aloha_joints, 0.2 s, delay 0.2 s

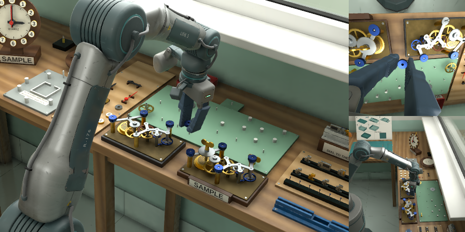R joints 14 26 96 6 57 17, 580 -114 71, 4 8 -100, 56 82 9, 20. Torso joints 25. Base. Camera -617 -438 934, 79 24 -56, 32 -95 5
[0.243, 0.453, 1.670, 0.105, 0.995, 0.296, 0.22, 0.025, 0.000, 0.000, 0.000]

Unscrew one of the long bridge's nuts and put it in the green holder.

[0.366, 0.608, 1.543, 0.169, 0.962, 0.116, 0.11, 0.025, 0.000, 0.000, 0.000]
